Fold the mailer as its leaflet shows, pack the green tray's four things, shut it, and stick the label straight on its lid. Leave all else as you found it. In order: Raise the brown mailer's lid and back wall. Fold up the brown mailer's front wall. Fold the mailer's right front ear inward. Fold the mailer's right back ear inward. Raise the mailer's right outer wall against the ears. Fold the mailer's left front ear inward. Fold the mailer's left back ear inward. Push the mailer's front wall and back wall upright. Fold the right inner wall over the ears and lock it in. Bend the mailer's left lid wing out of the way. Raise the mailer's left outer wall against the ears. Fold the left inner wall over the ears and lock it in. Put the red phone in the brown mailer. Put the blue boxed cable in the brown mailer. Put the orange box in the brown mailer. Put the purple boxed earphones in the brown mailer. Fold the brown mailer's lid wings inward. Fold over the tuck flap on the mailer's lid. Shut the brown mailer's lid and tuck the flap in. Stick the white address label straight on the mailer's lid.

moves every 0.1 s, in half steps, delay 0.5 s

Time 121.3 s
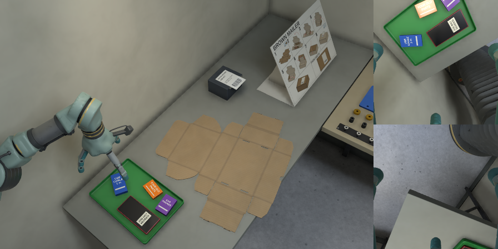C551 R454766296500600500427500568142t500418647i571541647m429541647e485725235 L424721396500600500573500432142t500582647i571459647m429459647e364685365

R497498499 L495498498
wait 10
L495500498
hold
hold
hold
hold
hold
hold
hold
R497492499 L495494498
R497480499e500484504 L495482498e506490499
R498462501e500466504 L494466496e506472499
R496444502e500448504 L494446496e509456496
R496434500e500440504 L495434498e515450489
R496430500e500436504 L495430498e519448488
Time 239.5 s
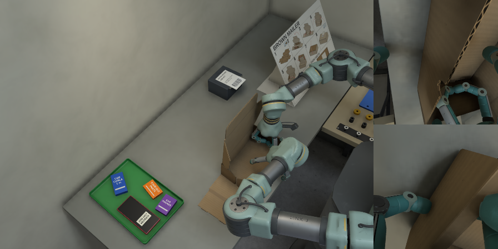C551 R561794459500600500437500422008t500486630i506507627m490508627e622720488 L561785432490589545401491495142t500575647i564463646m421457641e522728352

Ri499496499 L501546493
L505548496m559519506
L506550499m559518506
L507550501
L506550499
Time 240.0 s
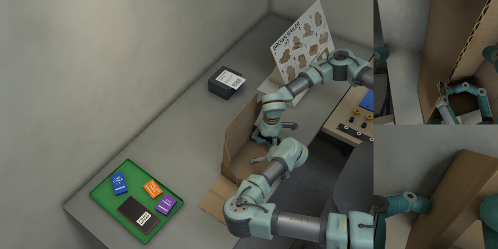C551 R561794459500600500437500422008t500486630i506507627m490508627e622720488 L561785432490589545401491495142t500575647i564463646m421456641e522728351

L502550495
L497548488
L492546482m560518507
Ri500497500 L491546478
L490546476m561518507
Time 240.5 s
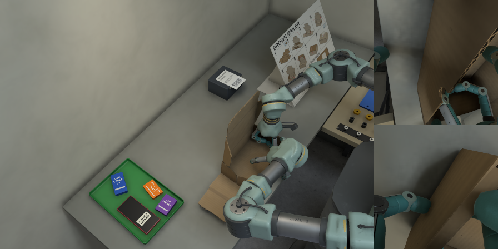C551 R561794459500600500437500422008t500485630i506506627m490507626e622721488 L561786433491588547400492495142t500575647i564463646m421456641e522729352

L491546478
Rm501496498 Lm561518507
L498544486
hold
hold
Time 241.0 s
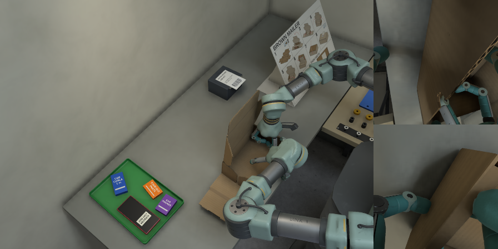C551 R560795459500600500437500422008t500485630i506507627m490507627e622721488 L561786433491588547400492494142t500575647i564463646m420455640e522730351

R493510499t500510495i499496499m501495497
R491514499t500511495m502494496
R492520501i498496499
R491522499
R493520499
R495518498500500500500m500493499
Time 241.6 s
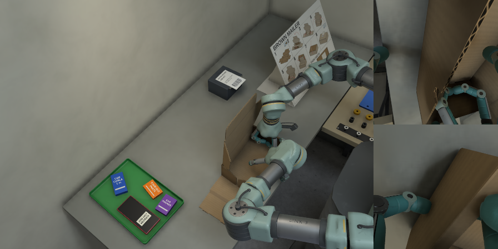C551 R560795459500600500438500422008t500485630i506507627m490508627e622721488 L560787432490588546400492494142t500575647i564463646m419453639e522730350

hold
hold
R494514501t500512493i494493493m503496498
R492516501t500514493i492492492m505495497
R490518502t500514492m505494496
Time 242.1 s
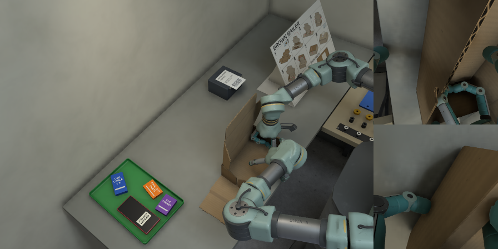C551 R560796459500600500438500422007t500485630i506507627m491508625e622722487 L560786432490588546400492494142t500575647i564463646m419453639e522730350

R490518502
Rm505494496
R492516501
hold
Lm561520508
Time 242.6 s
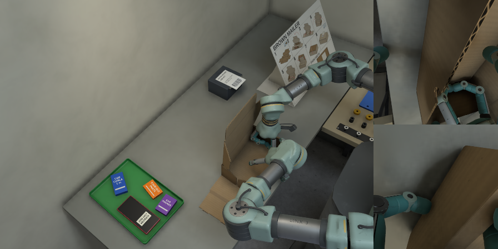C551 R560797460501600500438500422007t500486630i505507626m492508625e622722487 L560786432490588546400492494142t500575647i564463646m419453639e522730350

hold
hold
R497506499t500507497i496495497m503497498
R501498497t500499500i499500500m501500500
R498486496500502500500t500498500i501501500m499501500
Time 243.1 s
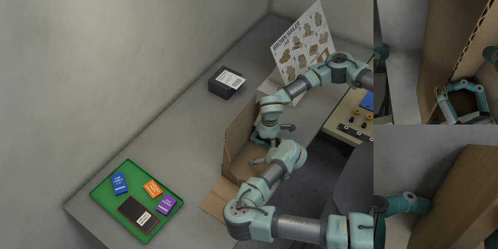C551 R559797460501600500438500422007t500486630i505507626m492508625e621722487 L560787431490588546400492494142t500575647i564463646m419453639e522730350

R495474498500506500500t500499500i501500500
R495456498500518500500t500499500i502501500m498501500
R497444497500526500500t500498499i502501500m497501500
R499434498500524500500t500493501i509504503m493503503 Lm561521508
R500428500t500495501i509503504m495502504
R499424503t500493502i512504504m492503505 Lm561522508
R502426504498500501500t500497501i508502503m494502504
R509438511493494505500t500492502i511505502m489505503
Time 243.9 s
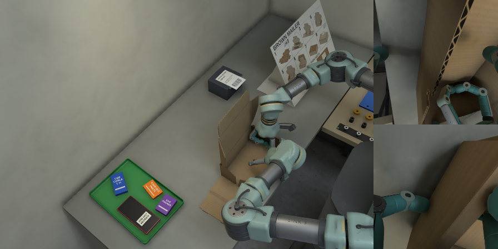C551 R559795460501600500435501424010t500483631i506508626m491509625e621721487 L559787431491588546400493494142t500575647i565462646m419452639e522730350

R519454520488486512500t500498501i505502502m495502502
R522468527485480515500t500493502i510505505m490505505
R521476528483476516500t500495503i507503504m493503504
R516480523488482512500t500491508i513507512m487507512
R512482517t500489512i508504510m492504510
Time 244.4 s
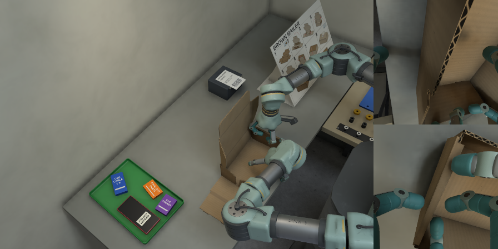C551 R558782459500600500428500431027t500475632i517512630m483511630e622713489 L559787431490588546400493494142t500575647i565462646m419453639e522730350

Ri507504509m492504509
R503492503 Lm561522508
hold
hold
R501498502t500498500
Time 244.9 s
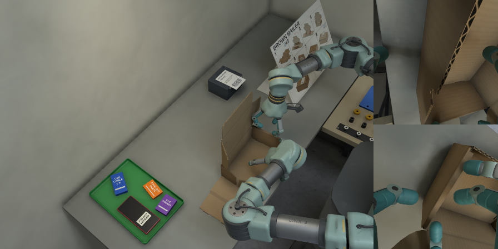C551 R562774463492599491437488423054t500466637i531518638m469518638e632711494 L560787431490588546400492494142t500575647i565462646m419453639e522730350

hold
Rt500499500 Lm560523508
hold
hold
hold
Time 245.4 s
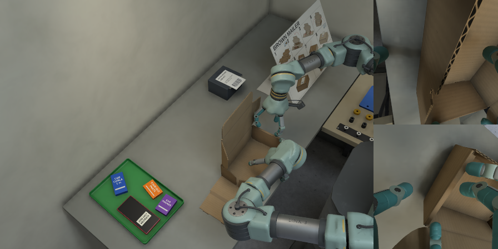C551 R563772464491599490438486422072t500456647i538522647m461522647e633711495 L560787431490588546400492494142t500575647i565462646m419453639e522730350

R499500503
hold
hold
R501500502
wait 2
L512506497472496512500e513458566
L519472503472494510500
L515446500m560521508
L502436484t500499500i496503500m532512508
L478432457481500506500t500491500i489507500m504504503
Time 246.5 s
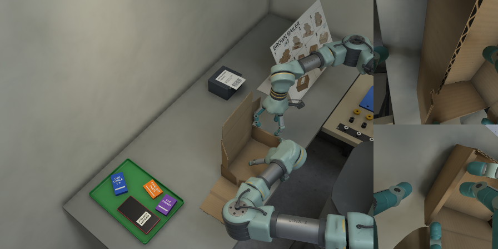C551 R562772465491599490438486423072t500456647i538522647m461522647e633710495 L560787431490588546400492494142t500575647i565462646m419453639e522730350

R499496494t500496500i504502500m497502500 L458428437486504502500i489507500m488498498
R492494482507498495500t500490500i509505500m491505500 L439416424491508495500t500492500i489506500m482495497
R487492469512498488500m492505500 L429416415494510492500t500494499i489506500
R480488458519496483500 L423414415501516487500t500492500i489506501
R479490455523496482500 L418414420509522481500t500491500i490506500
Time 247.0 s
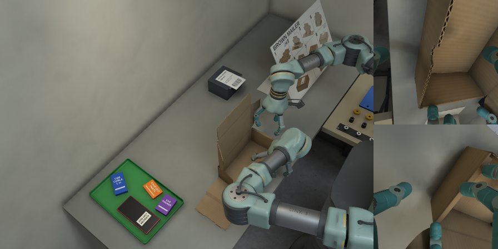C551 R563773466491599489438486423072t500456647i538522647m462522647e634711495 L561779431488592538401490492121t500574647i562464646m451466649e522721356

R478496457525496483500 L417414427514528477500t500492500i496503500
R482508462523498484500 L418414435517532473500t500494500i496502500
R487526469517498488500 L420416449517532473500t500496500i498501500
R493548479 L423418467520530474500t500496500i496502499
R497570488 L428424498528516484500t500496500i496502498
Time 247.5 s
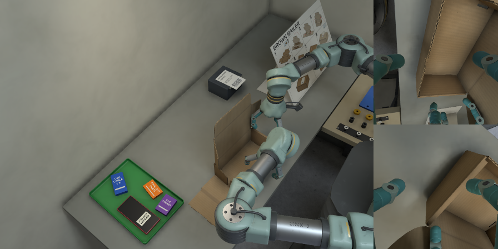C551 R560772461497600496439495421091t500446647i546527647m454527647e628708492 L549763417494594535400494499110t500560646i545474647m434462647e516710339

R500584496 L434432528535502491500t500495500i496502498
R501592497 L438442559540488498500t500496500
R504592498 L440448578544480501500t500496500i499501499e498520512
R503578497 L441452590546478500500t500497500e497528529
R502558499 L444456589544478501500t500496499
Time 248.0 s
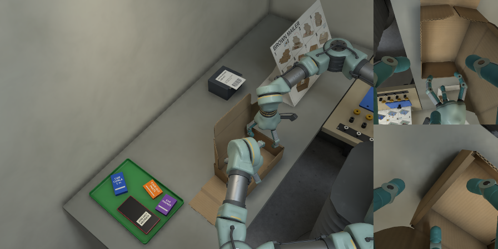C551 R557776455506599508440510420091t500446647i547527647m453527647e615705484 L533747406518588544402511519100t500551647i540477646m434462647e516707313

R502532499 L461466567533484501500t500496498
L479482537t500494500i491505498m510506503
Ri499502501 Lt500498498i500500499m502502500
Rm499503501 Li501499500m508505499
Lm506504498
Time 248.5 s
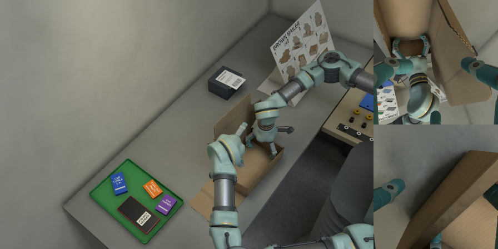C551 R557792455507599508440510420091t500446647i547527647m453527647e614717482 L521736417516574565402508515093t500546647i536479644m434462647e516710310

Ri498503501 Lm508504499
Rm498504501 Lm510505499
Ri497504502 Lm510506500
Rm498505501 L504500505m511506500
Ri497504502m497505501 Lm511507500
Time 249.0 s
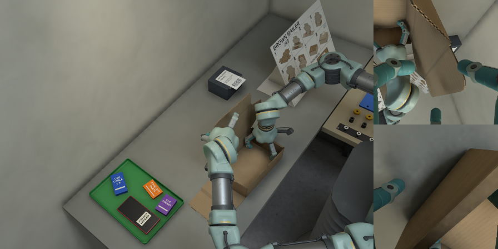C551 R556794454505600507440508420090t500446647i548525646m454525646e614718482 L515732426511564576401506509083t500541644i535480643m441466647e516713314

Ri497505502 Lm510506497
Rm497506502 Lt500490498i488507497m512507499
Lt500501500i501500500m502501500
Lm501500499
Ri496505501
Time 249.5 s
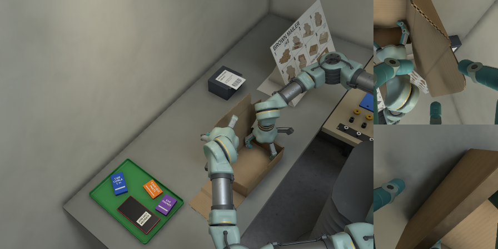C551 R556794454505600506440508420091t500446647i548526646m454525646e614718483 L516732426511564576401506509073t500541644i536479644m455474646e516713314

Rm496506501 L486500502498508501500
L457500507497522499500i501499500
L450508510501540502500
Ri496505501m496507500 L465526510504554505500
L491538508507560510500t500499499i499500499m500501499
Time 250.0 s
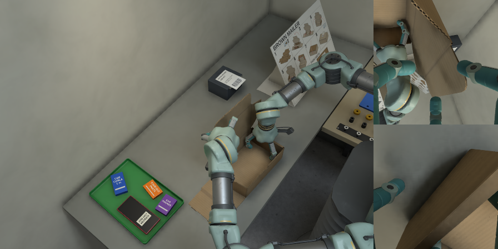C551 R557793455505600506440508420091t500446647i547526647m454526647e614718483 L516732426511564576401506509065t500541644i535480644m464479645e516714314

L507540506508558514500
L512536503507556517500
Ri496505501m495507501 L513532501508552518500
R504520498 L508526499506552519500t500498500i498502500m503501500
L503520497505552522500t500494499i493505498m508504498
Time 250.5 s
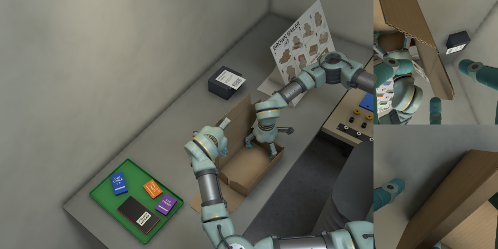C551 R557794455505600506440508420091t500446647i547526647m454526647e614718483 L510734427526564572405505530067t500542644i536479644m464479644e515714319

Ri496506501 L496514495501554523500t500497499i497502499m503501499
L492508492500556526500t500494498i493504497m507504497
L490504491500556526500t500502499i504498499m496498499
Rm495507501 L487504490499556529500t500503500i505497500m496498500
Rm495508500 L484502494500554530500i507496500
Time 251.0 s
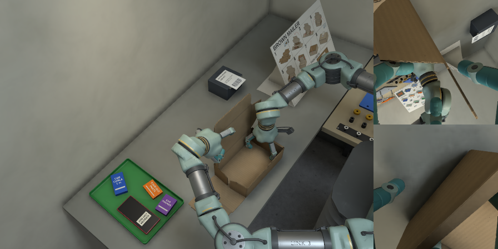C551 R557794455505600506440508420091t500446647i547527647m454526647e614718483 L512742427544565562423493563063t500540643i534480643m466480643e515716327

L483502496503554533500i506497500
Ri496505501 L482502499509552535500t500500499i502500499m500500499
L482504499513550536500
L483506501517548536500t500497498i496504499m502501499
L484508503524548536500t500493497i490506498m507504498
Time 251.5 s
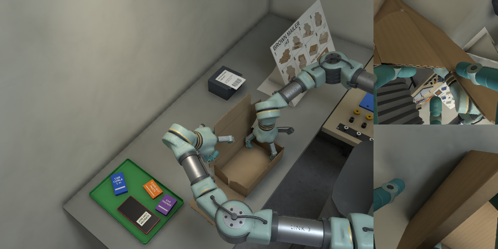C551 R557794455505600506440508420091t500446647i547527647m454527647e614718483 L511744426552573544453481587060t500538641i532481641m467481641e516709338

Rm495507501 L485510506527548534500t500487496i484510495m515508496
L486512508532546530500t500482493i478513490m522512491
L487512510537546526500t500482491i478514488m522513488
L488512514541546520500t500490495i487508491m513508491
L491512515546548515500t500497498i496503496m504503495
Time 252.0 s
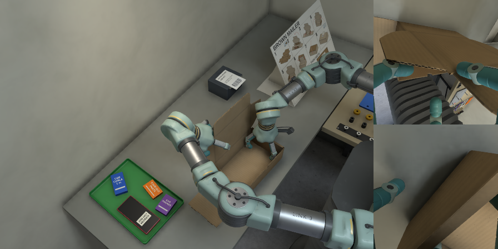C551 R557794455505600506440508420092t500446647i547527647m453527646e614718483 L507745425546583532491468594060t500538640i533480640m467481640e518702347

L493512518547548508500t500506502i509496502m492495502
L496512517539542505500t500513504i518491506m483490505
Ri496504501 L499510513525528502500t500515504i520489506m481489505
L504504505502502499500t500505501i510495504m492496502
Rm494507500 L507494491473472498500t500507500i514494504m492495502
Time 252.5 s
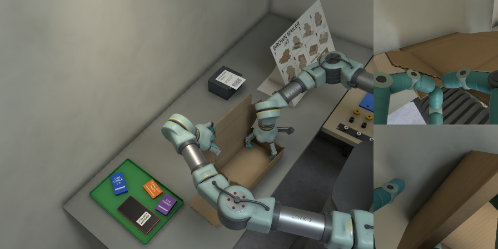C551 R557794455505600506440508420092t500446647i547527647m453527647e615718483 L504747427542583538528449581007t500517631i507495628m492496629e518704345

L511486480453450492500t500508503i516493508m492495506
L514482477441438484500t500512506i517493508
Rm494508500 L516482480444434471500i514495507m494497505
L514482487455434460500t500506504
L509482492465434454500t500503504i507498505m496498504
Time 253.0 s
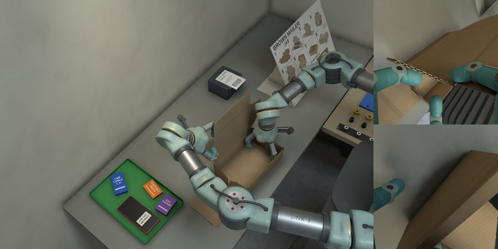C551 R557794455505600506440508420091t500446647i547527647m454527647e615718483 L503749430547576544544436564040t500529634i522485632m476486633e518708347

L507482491473436453500t500501504i504498505m497498504
L496470484480448458500t500499502i496501502
L476450473i492503499
Rm495507501 L463438464t500499500i492503498
L454438454498496496500
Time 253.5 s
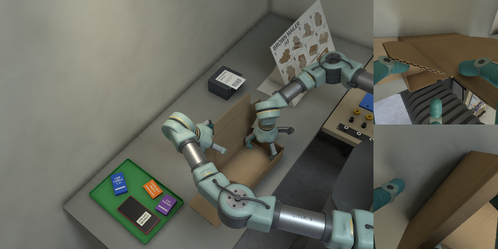C551 R557794455505600506440508420092t500446647i546527647m453527646e614718483 L506746426544583535502461592069t500542640i541477642m467481640e518703346

Ri497503501 L462454457
hold
hold
hold
L502498499
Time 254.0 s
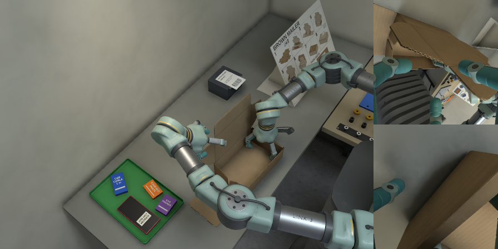C551 R557794455505600506440508420092t500446647i546527647m453527646e615718483 L503738422551577539470474592068t500541643i537479644m464479643e517701345

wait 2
Rm494508501
L501500497
hold
Ri497504500
Rm494508500
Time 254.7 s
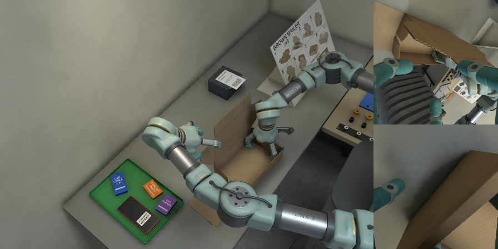C551 R557794455505600506440508420091t500446647i547527647m454527647e615718483 L499733417551577539470474592067t500541643i536479644m464479643e518697344

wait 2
L497528468483474496500t500495495i492505490m508505490
Ri497503501 L496554439469448494500t500489490i489506489m511506489
L493580407455422491500t500489490i491505491m509505491
Ri496503502 L494590394449412491500t500494497i498501501m502501501
L493594397443406489500t500505503i502499502m498499502
Rm493508501 L494594405443404489500t500504501i499501499m501501499
L496590424446400486500t500500497i499501497m501501497
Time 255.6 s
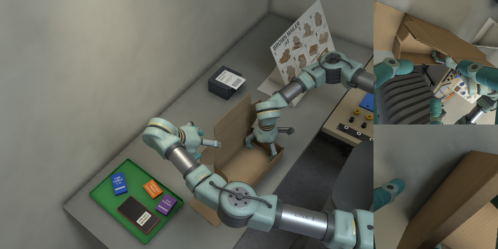C551 R557794455504600507440508420092t500446647i547527646m454527646e615718483 L499734416551577539468475591063t500540643i534480642m466480642e517697343

L495582443453398485500t500495496
L496576465457396486500t500494496i497502497m503502497
Rm494509500 L497570484461394486500t500490495i489506494m511506494
L499566494461394486500t500499500i499500500m501500500
L499564498463394485500i502499502
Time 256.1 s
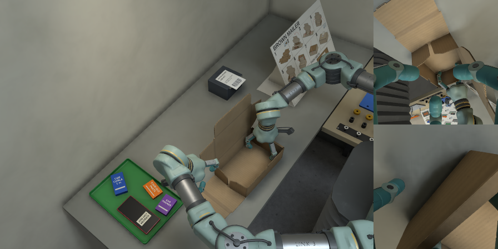C551 R557794454505600506440508420091t500446647i546527646m453527646e615718483 L497751397534587535422506562049t500534637i527484635m473484635e515705318

L499566498461394486500m495497503
L497572497463394485500
L493584494469416489500
L492594491
Ri497503501 L492580492
